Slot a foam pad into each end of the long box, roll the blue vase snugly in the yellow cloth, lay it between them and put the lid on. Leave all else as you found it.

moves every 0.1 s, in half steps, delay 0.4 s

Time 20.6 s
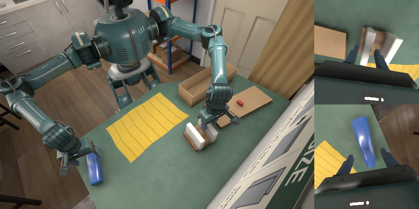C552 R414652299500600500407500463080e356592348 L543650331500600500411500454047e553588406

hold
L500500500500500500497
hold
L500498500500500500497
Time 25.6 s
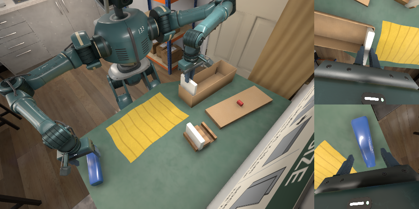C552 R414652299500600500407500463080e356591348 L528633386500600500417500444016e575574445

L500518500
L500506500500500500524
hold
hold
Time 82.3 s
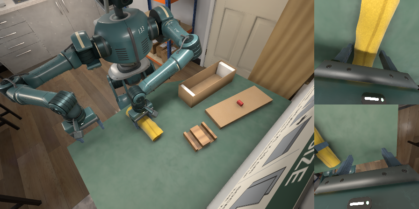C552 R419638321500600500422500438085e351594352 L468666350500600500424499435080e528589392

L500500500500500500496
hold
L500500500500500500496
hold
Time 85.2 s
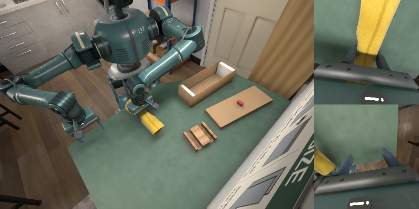C552 R419638321500600500422500438085e351594352 L471652352500600499426499432051e532580394

L583466554502462501500
L585474555502460501500
L587482555503460499500e560486582
L587490555503460499500e556490587
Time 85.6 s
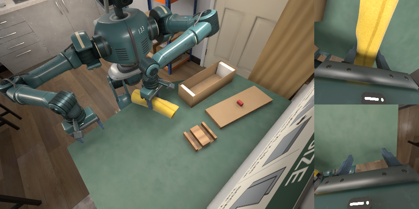C552 R419638321500600500422500438085e351594352 L486640362500600499446499416051e547571406

L589494558500458500500e551500590
L589498558500458500500e548508593
L587500557501460498500e542514593
L589500558503460499500e536516598
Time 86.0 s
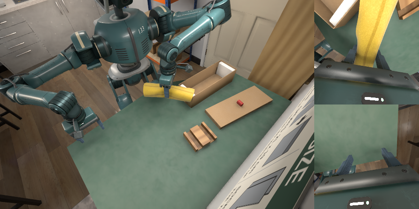C552 R419638321500600500422500438085e351594352 L504634373500600499472499404051e561568422

L590500558502460501500
L590500558500458500500
L589500558501460498500
L587500557503460499500
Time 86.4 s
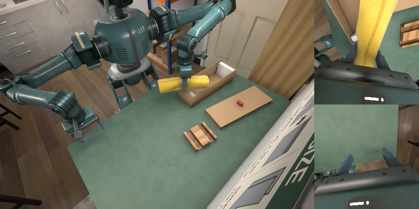C552 R419638321500600500422500438085e351594352 L523633385500600499502499400051e572569442

L582498553502462501500
L571498546500466500500
L552500535501476498500
L531500521501486498500
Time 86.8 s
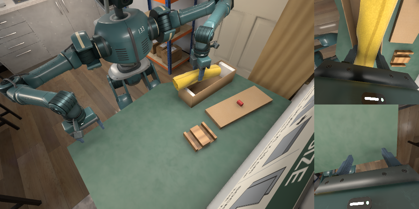C552 R419638321500600500422500438085e351594352 L542634397500600499531499405051e578576464

L514498509
hold
L500498500
hold
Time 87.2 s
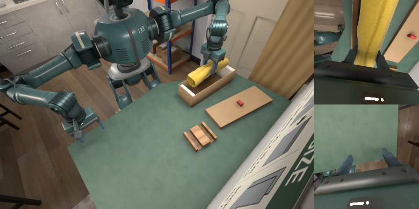C552 R419638321500600500422500438085e351594352 L557634406499600499553500415051e578583479

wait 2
L500510500e498492499
L501522498e500498500
L501540498e501504498
L500558500502498501500e503512497
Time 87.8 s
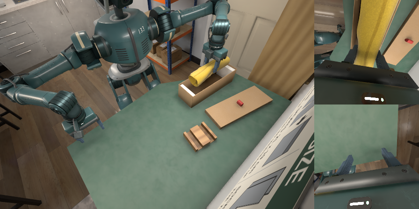C552 R419638321500600500422500438085e351594352 L559634407500600499555500417051e578584481

L501570503
L501574503501500498500
L499574502
L500568500
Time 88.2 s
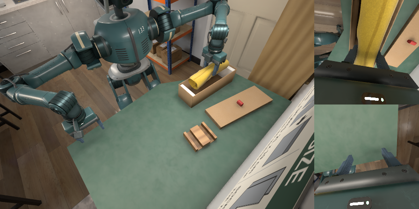C552 R419638321500600500422500438085e351594352 L559640407500600500555500417051e578584480

L500556500
L500540500
L500528500
L500520500
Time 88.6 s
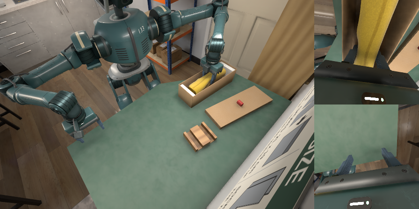C552 R419638321500600500422500438085e351594352 L559656407500600500556500417051e579588479

L499512502
L500504500500500500513
hold
hold
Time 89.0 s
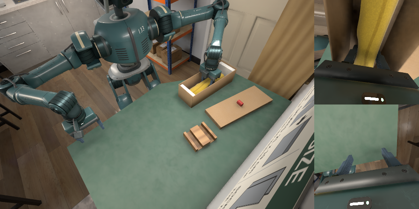C552 R419638321500600500422500438085e351594352 L559664407500600500556500417051e579590477

hold
hold
hold
L500486500
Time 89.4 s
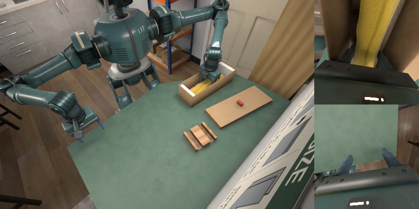C552 R419638321500600500422500438085e351594352 L559665407500600500556500417064e579590477

L500468500
L500440500
L500418500
L504400495
L507398490499504502480
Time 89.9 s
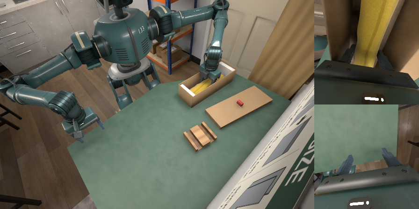C552 R419638321500600500422500438085e351594352 L559663407500600500556500417064e579590477

L519424481499524502500
L531452470500546500500
L540478460503562499500
L544492453500568500500
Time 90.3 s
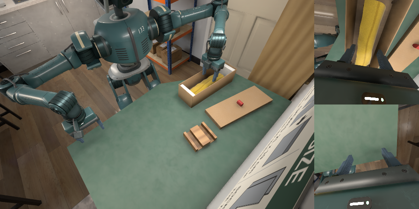C552 R419638321500600500422500438085e351594352 L560646407500600500555500417064e579587480

L547502450500570500500
L549504451500570500500e501488456
L549504451498570499500e499488456
L549502451498572499500e499494456
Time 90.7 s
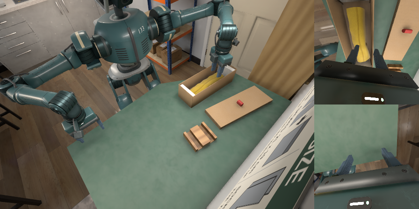C552 R419638321500600500422500438085e351594352 L566636400500600500523500403044e579584475

L546508454499572497500e499496451
L547512452499572497500
L549524451500568500500
L552538449500564500500
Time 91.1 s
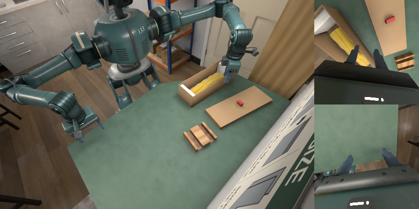C552 R419638321500600500422500438085e351594352 L576637389499600500473500404044e579582466

L549554451498558499500
L544560455499548497500
L534552467499536497500
L521532480501522498500
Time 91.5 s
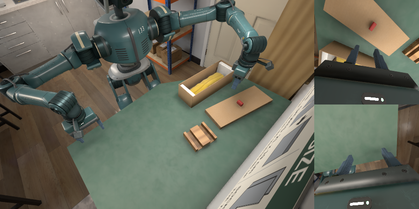C552 R419638321500600500422500438085e351594352 L587640378499600501429500429044e579582455

L509514492500510500500
hold
hold
L500500500
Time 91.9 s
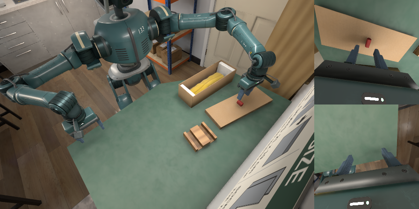C552 R419638321500600500422500438085e351594352 L595651370500600500411500455044e577587443

L500502500
L497512497499500497500
L493524496
L493538496
L497548497
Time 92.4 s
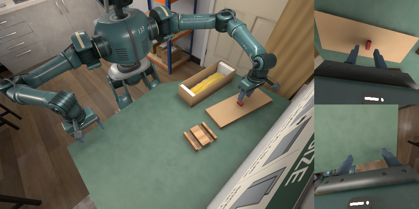C552 R419638321500600500422500438085e351594352 L595652369500600500410500457044e576588441

L498544499
L500532500
L500516500
L500506500
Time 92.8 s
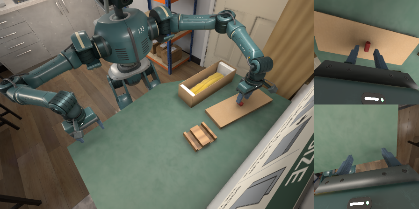C552 R419638321500600500422500438085e351594352 L594657368500600500410500457044e576590441

hold
L500500500500500500494
hold
L500500500500500500494
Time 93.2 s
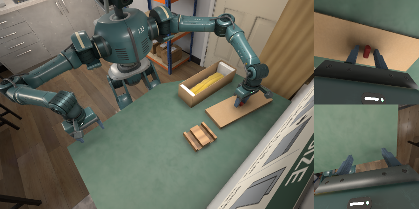C552 R419638321500600500422500438085e351594352 L594664368500600500410500457044e576593440

hold
L500500500500500500494
hold
L500500500500500500494
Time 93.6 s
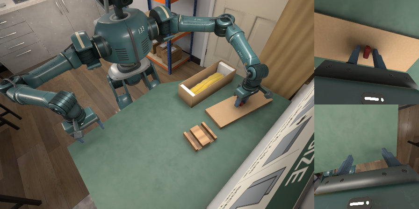C552 R419638321500600500422500438085e351594352 L594664368500600500410500457034e576593440

hold
L500500500500500500494
hold
L500500500500500500494
